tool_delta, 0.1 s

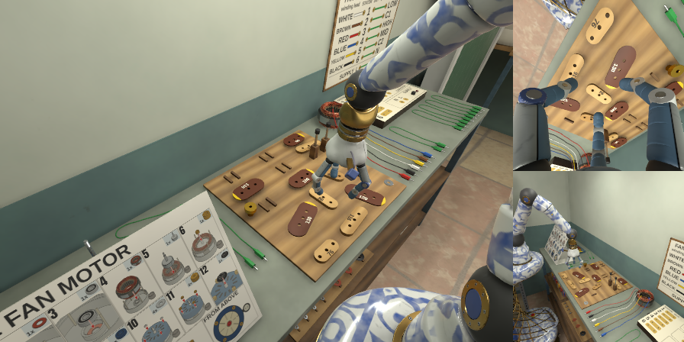R 195 488 512, -3 100 1, -79 -3 61, 70, tips 0 -43 147, 37 22 146, -37 21 147. Base. Camera 632, 0 65 76, 100 0 0

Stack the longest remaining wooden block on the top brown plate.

R473458527503499506501t500500500i500500500m500500500 B500500500
